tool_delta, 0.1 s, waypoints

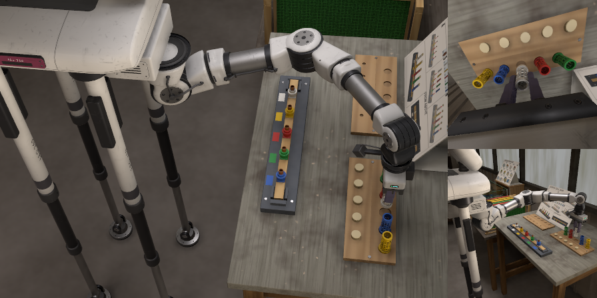R 306 1375 936, 0 100 0, 16 0 99, 23. Base. Camera 2352, -6 78 62, 100 7 0

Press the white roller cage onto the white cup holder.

R513519452500500500490 B500500500
